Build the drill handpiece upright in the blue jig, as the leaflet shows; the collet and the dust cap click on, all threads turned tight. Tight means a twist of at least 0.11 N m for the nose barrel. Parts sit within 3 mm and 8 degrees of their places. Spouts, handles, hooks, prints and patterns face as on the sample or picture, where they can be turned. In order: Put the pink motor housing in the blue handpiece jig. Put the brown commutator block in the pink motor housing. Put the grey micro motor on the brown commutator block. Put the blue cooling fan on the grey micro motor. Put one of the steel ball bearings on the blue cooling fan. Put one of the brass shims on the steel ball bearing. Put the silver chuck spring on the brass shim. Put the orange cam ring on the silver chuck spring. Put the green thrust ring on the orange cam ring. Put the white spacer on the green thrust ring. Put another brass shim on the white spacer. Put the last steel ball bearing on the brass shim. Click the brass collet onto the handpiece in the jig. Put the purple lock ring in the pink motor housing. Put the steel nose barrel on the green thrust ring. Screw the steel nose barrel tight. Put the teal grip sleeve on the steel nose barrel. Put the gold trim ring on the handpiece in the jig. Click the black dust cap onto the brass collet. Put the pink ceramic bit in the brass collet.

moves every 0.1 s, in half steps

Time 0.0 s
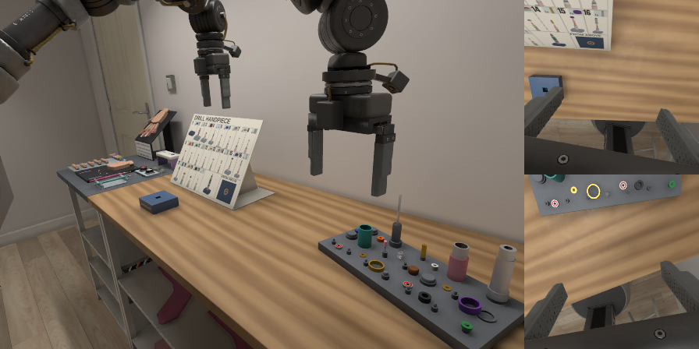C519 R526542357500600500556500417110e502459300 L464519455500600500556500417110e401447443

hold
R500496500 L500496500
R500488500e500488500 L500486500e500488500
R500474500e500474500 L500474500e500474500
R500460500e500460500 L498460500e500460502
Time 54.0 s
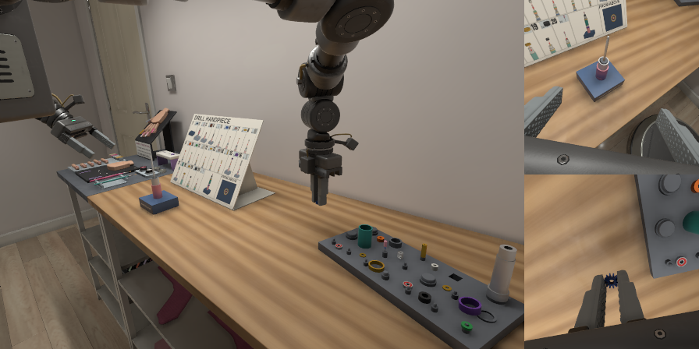C519 R526578423500600500548500413015e530475371 L372550471574568499499500400110e273467446

R392474546500470502500e478484551
R392474546500470500500
R392476546500470500500
R392476546500470500500
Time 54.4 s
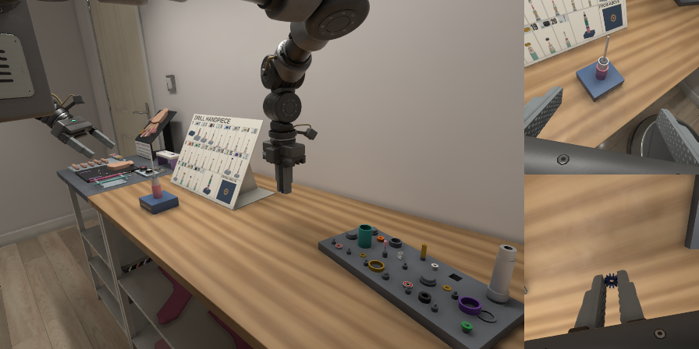C519 R505573432500600500565500424015e525473382 L372549471574568499499500400110e273467447

R392476548500470500500
R392474546500470500500e451486572
R392476546500470500500e445486574
R390474546500470502500e439488576
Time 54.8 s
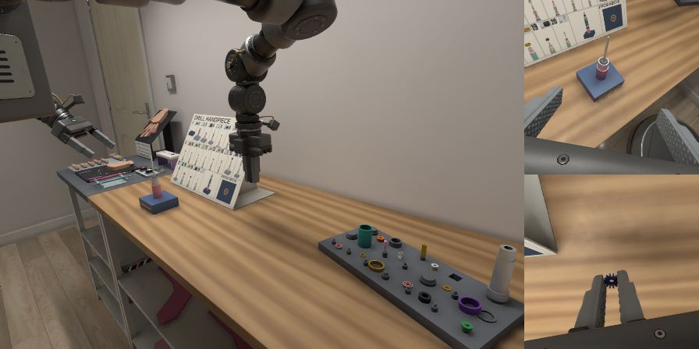C519 R484568442500600500580500439015e516471396 L372550471574568499499500400110e273467447

R392476546498470502500e433488571
R392474546500470500500
R394476544500470500500
R392476544500470500500
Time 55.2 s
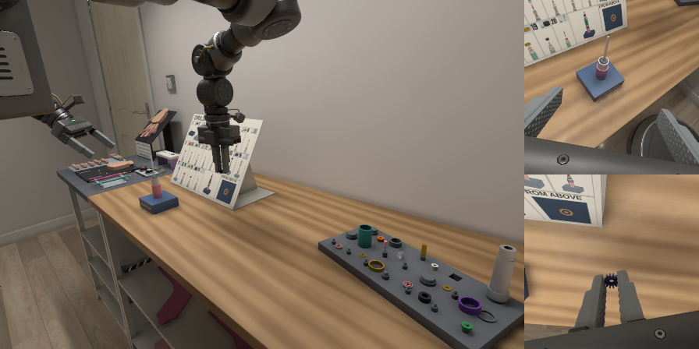C519 R463563451500600500590500457015e502469410 L372550471574568499499500400110e273467447

R394476546500470500500
R392476546500470500500e408482559
R392474546500470500500e404482554
R392474546502470500500e402480546
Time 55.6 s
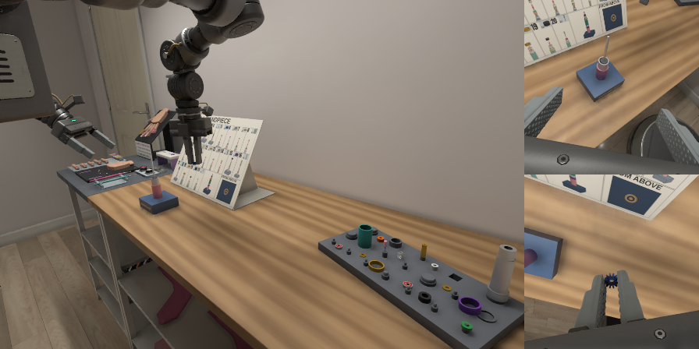C519 R444559459500600499597500474015e485466421 L372550471574568499499500400110e273467447

R392474546502470500500e394480540
R394476546500470500500
R394476546500470500500
R400478542500472500500
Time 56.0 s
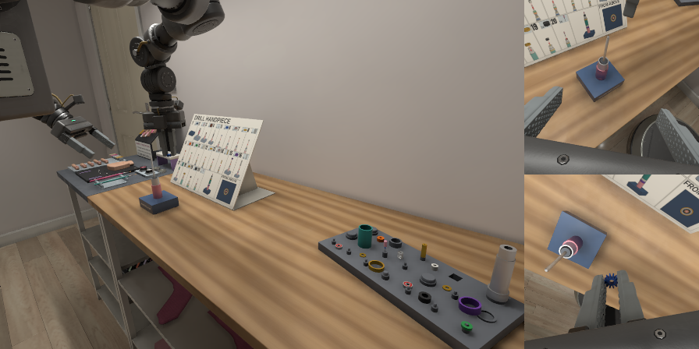C519 R421554469500600500600500497015e463463429 L372550471574568499499500400110e273467447

R408478539502476500500
R429482531502480502500
R447488522502486502500
R469492513500490500500
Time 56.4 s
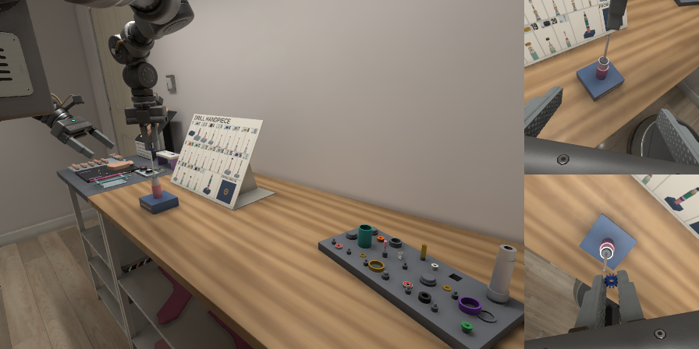C519 R407551475499600500600501510015e446462431 L372549471574568499499500400110e273467447

R484496507
R494498504500498500500
R498500502
hold
hold
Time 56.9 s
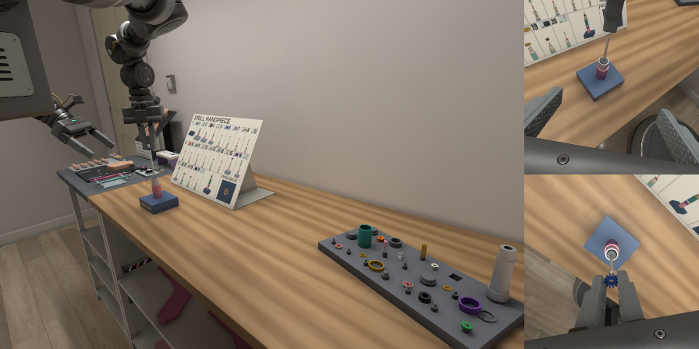C519 R406550476500600500599500511015e442462431 L372549471574568499499500400110e273467447

R500508498
R498518498
R498526498
R500526500
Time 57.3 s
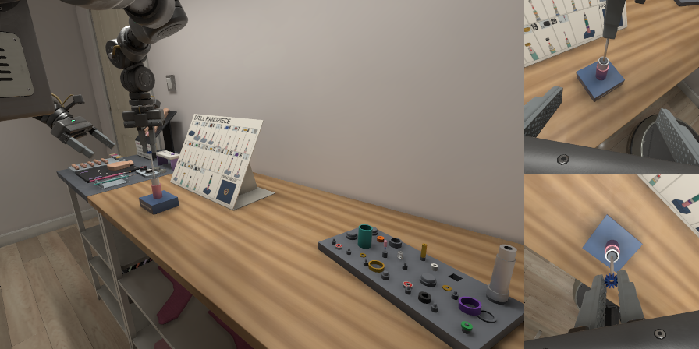C519 R405554476500600500599500511015e442464431 L372549471574568499499500400110e273467447

R500522500
R500516498
hold
hold
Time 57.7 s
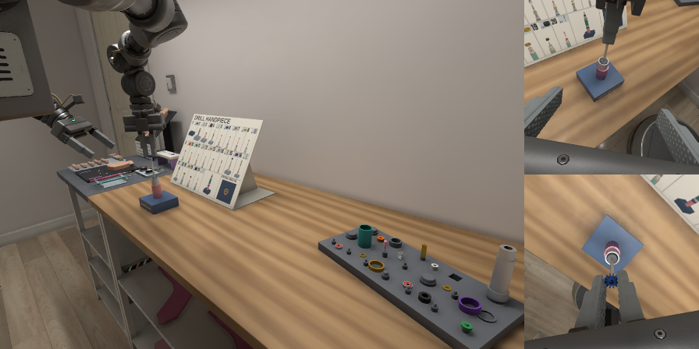C519 R405556476500600500599500511015e441466431 L372549471574568499499500400110e273467447

hold
hold
R500514500
R500528500
R500548500
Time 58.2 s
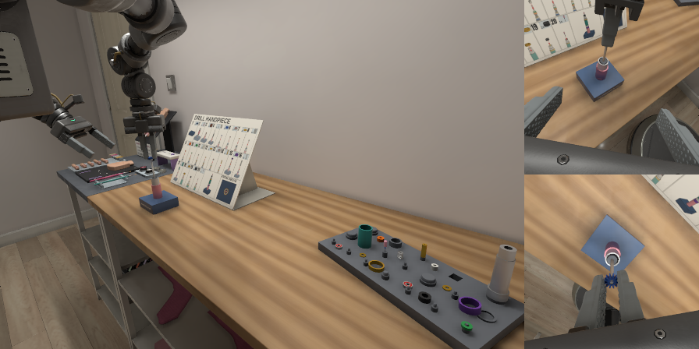C519 R405559476500600500599500511015e441467431 L372549470574568499499500400110e273467447

R502564500
R502572500e484540497
R502568500e484538497
R500554500e484534497
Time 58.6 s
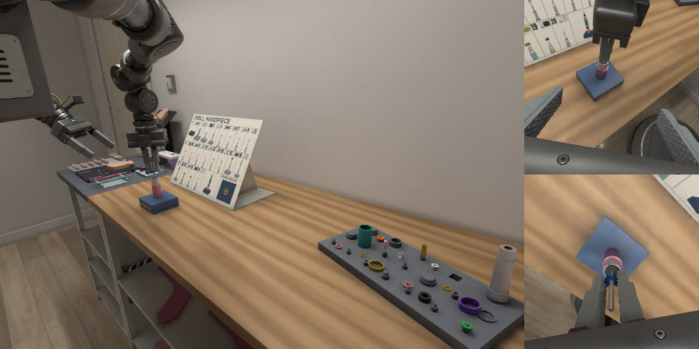C519 R405570476500600500599500511015e438474431 L372549470574568499499500400110e273467447

R500538498
R502528498
R502524498
hold
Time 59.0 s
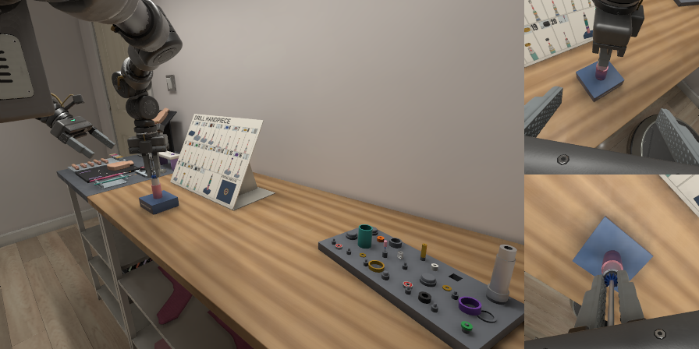C519 R405574476500600500599500511015e437477430 L372549470574568499499500400110e273467446

R500514500
hold
hold
R500512498
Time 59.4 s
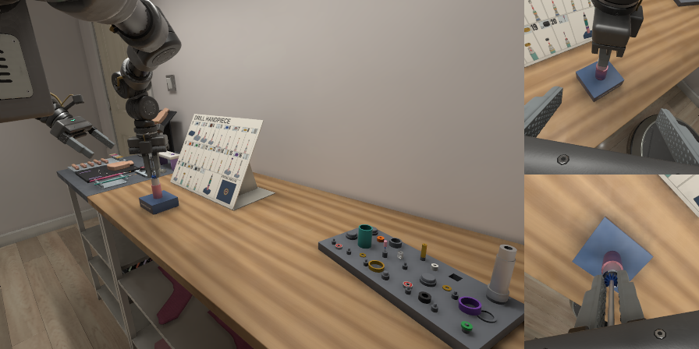C519 R405574476500600500599500511015e436477430 L372549470574568499499500400110e273467446

R500508498
R500502498
R500500498
hold
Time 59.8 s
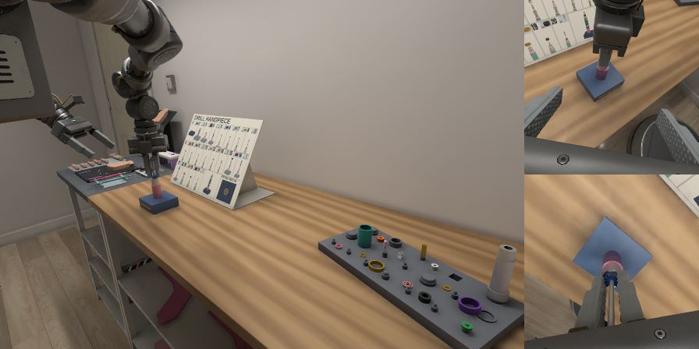C519 R405574476500600500599500511015e437477430 L372550471574568499499500400110e273467446

R500500498500500500510
R500500498500500500508
hold
hold
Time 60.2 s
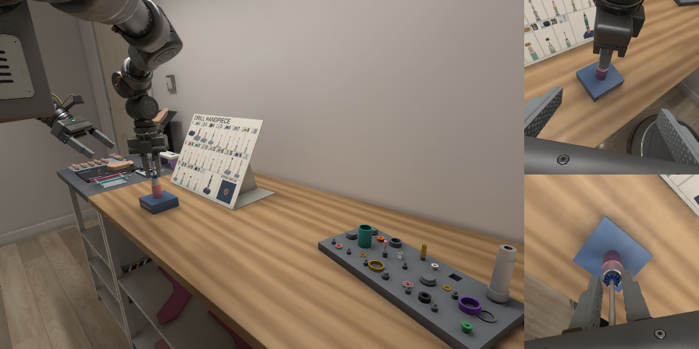C519 R405574476500600500599500511023e437477430 L372549471574568499499500400110e273467446

R502494500
R502482500
R500460500
R500438500
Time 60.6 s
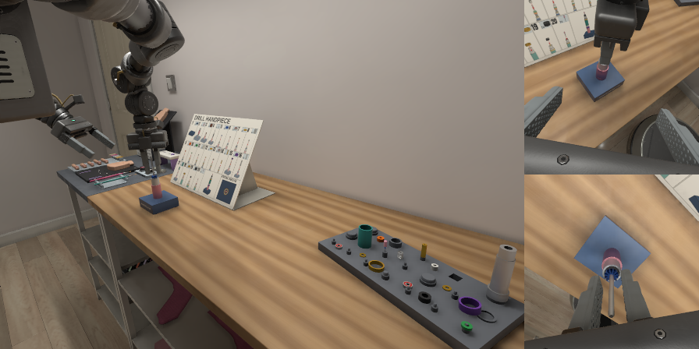C519 R405569476500600500599500511023e438475431 L372549471574568499499500400110e273467446

R500422500
R502418498
R514430491
R537452477498498500500
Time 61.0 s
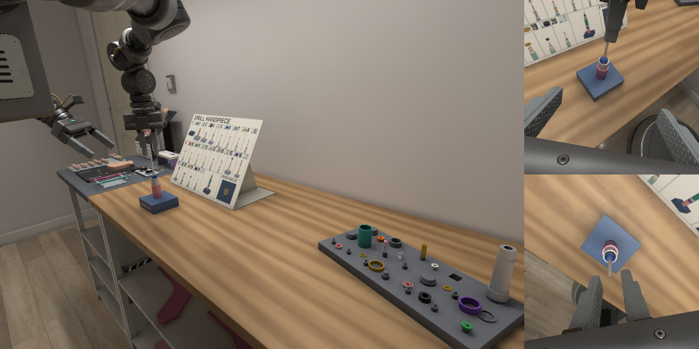C519 R407554475500600500599500511023e443464431 L372549471574568499499500400110e273467446

R563480462498496500500e588472495
R586504449500494500500e611482488
R600520440500494500500
R602528438
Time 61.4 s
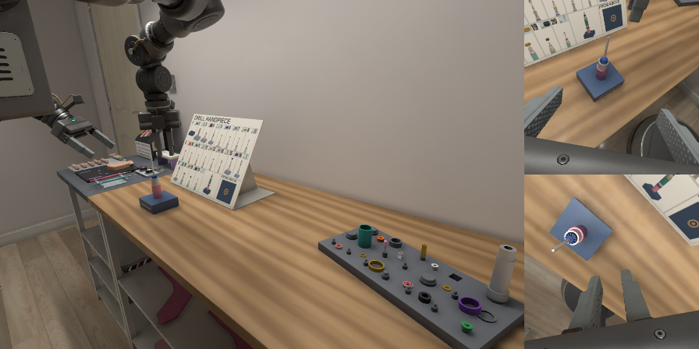C519 R424555465500600501599500515023e463461429 L372549471574568499499500400110e273467447

R600530438498496500500
R598530440498494500500
R598530440500494500500
R600530440500494500500e596508452 Le500498500
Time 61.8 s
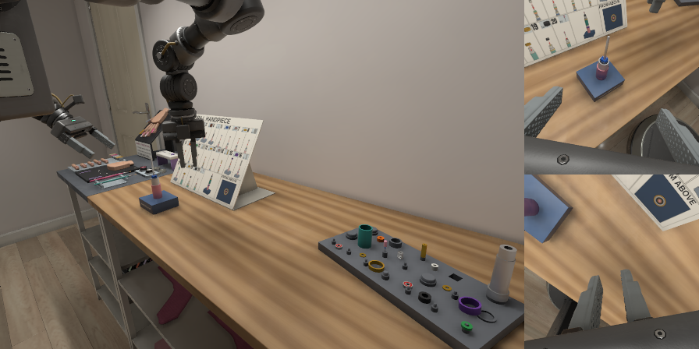C519 R443561453500600500598500518023e485464421 L372550471574568499499500400110e273467447

R598530438e590506449
R600528438498496500500
R600528440500494500500
R598530440500494500500
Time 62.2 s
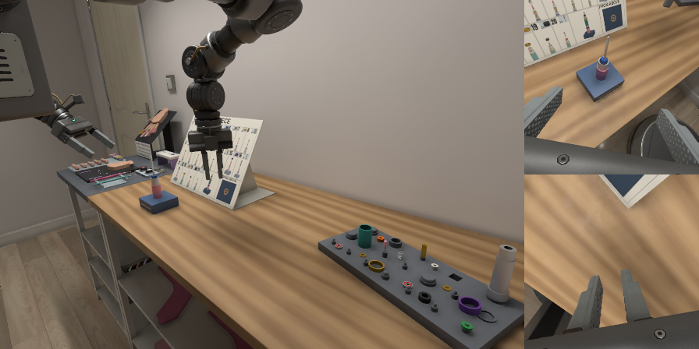C519 R463567440500600500598500522023e502466410 L372549471574568499499500400110e274467447

R598530440500494500500
R600530440e571510427
R600530440500496498500e567506423
R600528440500494498500e559506424
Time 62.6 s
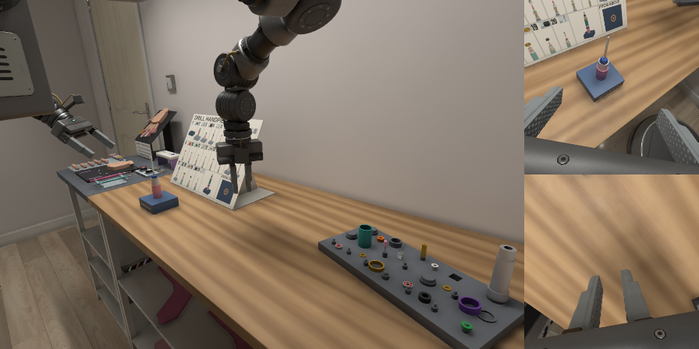C519 R483573428500600500597500525023e517468395 L372549471574568499499500400110e274467447

R598528438498494500500e557508418
R598530440498494500500
R600530438500496500500e550520408
R600530440500496500500e544522408
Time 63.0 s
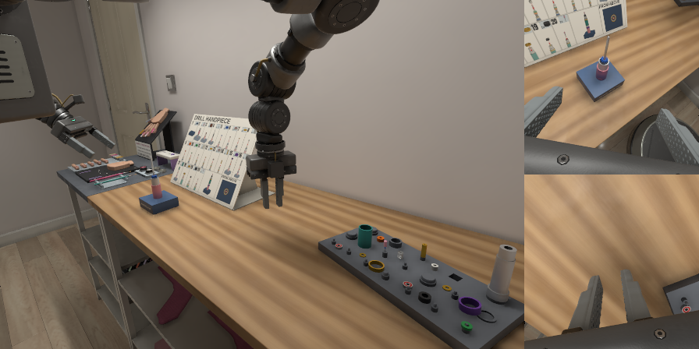C519 R502578416500600500596500529023e527471378 L372549471574568499499500400110e273467447

R600528440500496500500e535514415
R600528440500494500500
R596528442500494498500
R596530442500494498500e519516427
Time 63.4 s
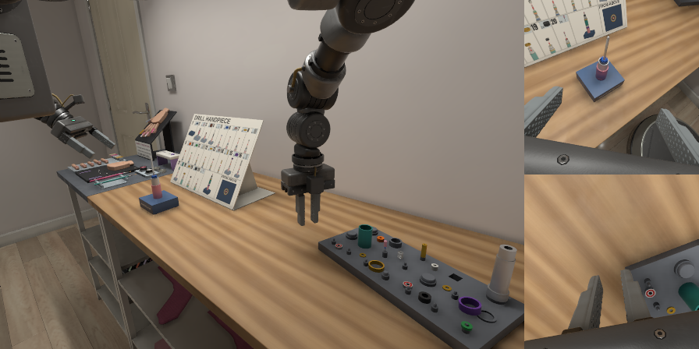C519 R522584404500600499595500532023e533473362 L372549471574568499499500400110e273467447

R586526447
R572520457500498500500
R547512472500498500500
R529508483
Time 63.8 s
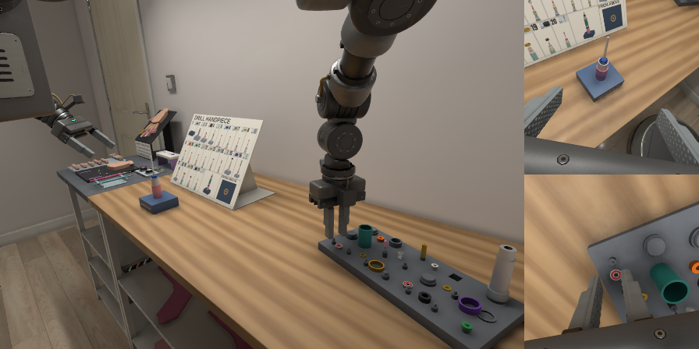C519 R534588396500600500594500534023e535475353 L372549470574568499499500400110e273467447

R512504490
hold
hold
R500500500
hold
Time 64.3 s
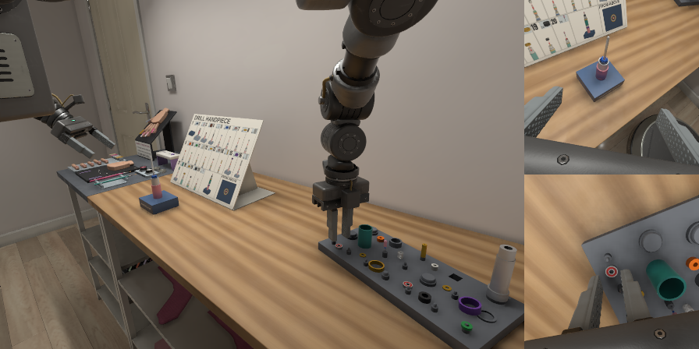C519 R535588395500600499594500534023e535476352 L372549471574568499499500400110e274467447

hold
R500508500
R500516500
R500524500
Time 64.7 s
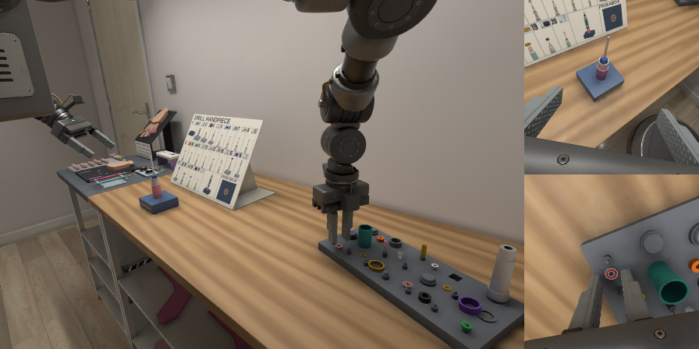C519 R535590395500600499594500534023e535476353 L372549471574568499499500400110e274467447

R500528502502500500500
R500524500
R500514500
hold
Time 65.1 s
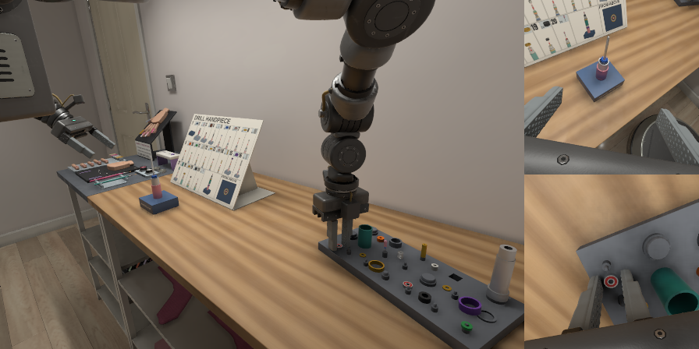C519 R536595396500600500594500534023e535479354 L372549471574568499499500400110e274467447

hold
R500500500
R500500500500500500477
hold
hold
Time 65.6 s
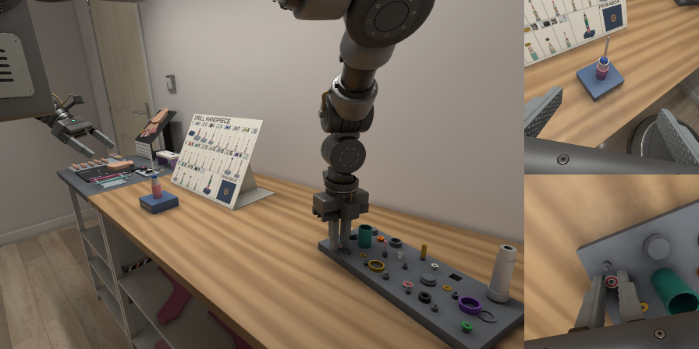C519 R536595396500600500594500534015e535479354 L372549471574568499499500400110e274467447

hold
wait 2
R498486502
R494470504
R477450513
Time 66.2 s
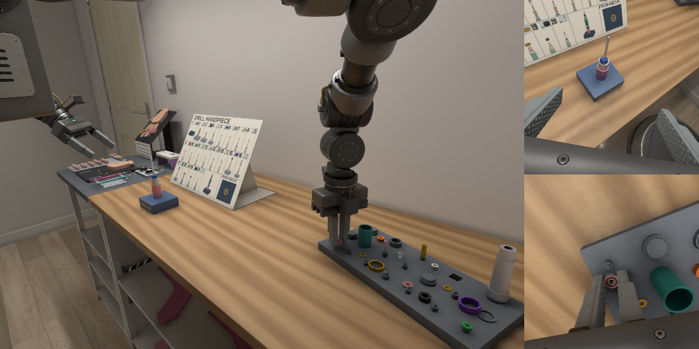C519 R535591396500600500594500534015e535477353 L372549471574568499499500400110e274467447

R455438524500502500500
R430440541500504500500e497478528
R412452555498504500500e490484552
R402464562498504500500e483492571
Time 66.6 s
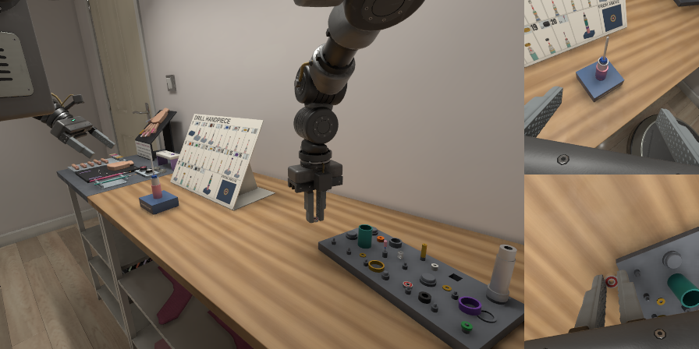C519 R521580405501600500595499532015e535473357 L372549470574568499499500400110e274467447

R400472562498506500500e479498575
R400474560500506500500e475498577
R400474558500506502500e469494583
R398474558
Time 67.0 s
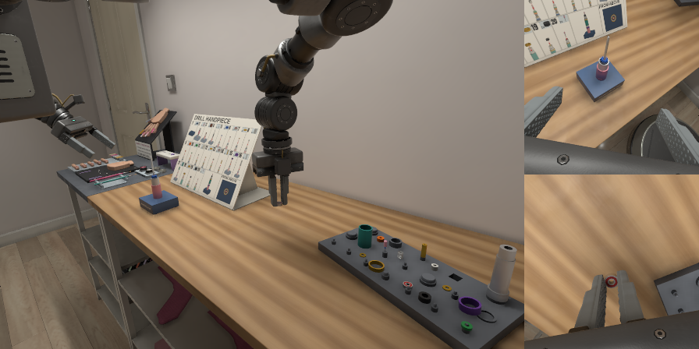C519 R503576415501600500596500529015e530473372 L372549471574568499499500400110e273467447

R398474562500504500500
R398474562500506500500
R400476562
R400474560500506502500
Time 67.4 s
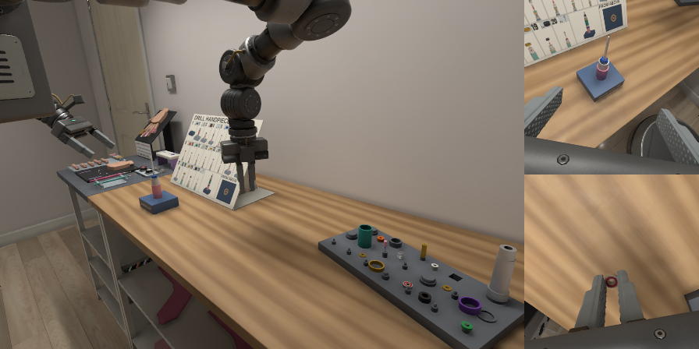C519 R481570429500600500597500525015e521472390 L372549471574568499499500400110e273467447

R398474560e431486587
R400474560500506500500e425486583
R400474562e419488581
R400474560500506500500
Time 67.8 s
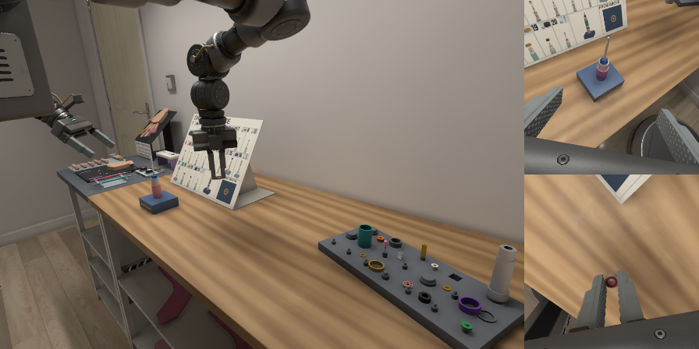C519 R461565441500600500598500522015e506470406 L372550471574568499499500400110e274466447

R400476560
R400472562502506500500
R400474560502506500500e404482560
R398474560502506500500e396468556
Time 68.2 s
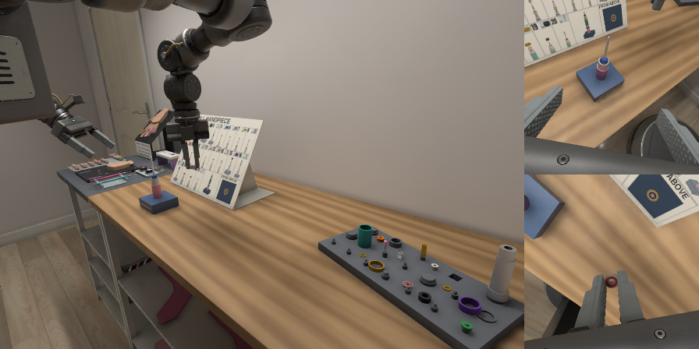C519 R441560454500600500598500518015e489468419 L372549471574568499499500400110e273467447

R398474560500504500500e390468550
R400476560500504500500e390478542
R402474560500506500500
R404472560
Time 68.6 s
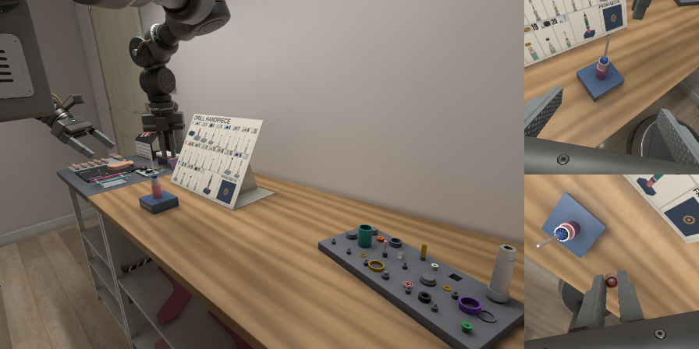C519 R422555466500600499599500514015e466463428 L372549471574568499499500400110e273467447

R408476555502504500500
R422480547502504500500
R439484536
R463490523
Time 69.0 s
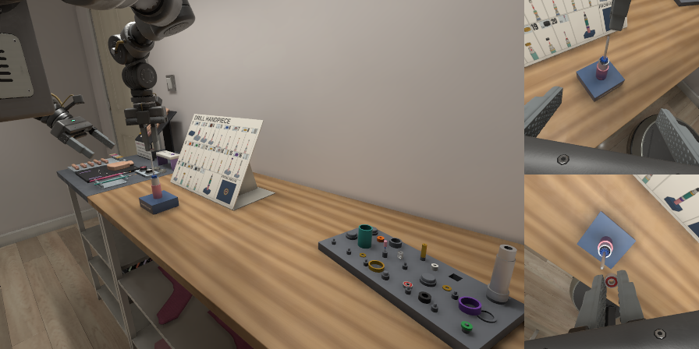C519 R408551474500600500599500512015e446463431 L372549471574568499499500400110e274467447

R479494513
R494498506
hold
R500500500500502500500
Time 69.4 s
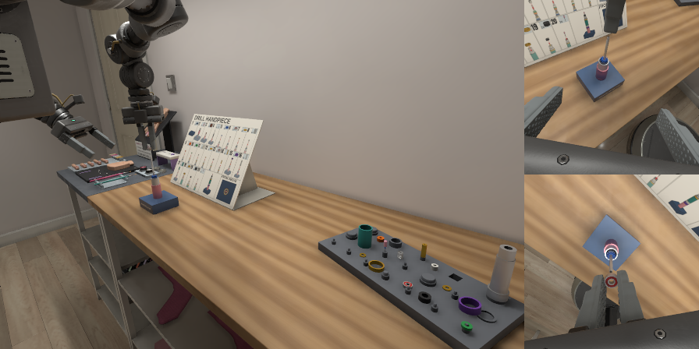C519 R406551476500600500599500512015e442463431 L372549471574568499499500400110e274467447

hold
hold
hold
hold
R500508498
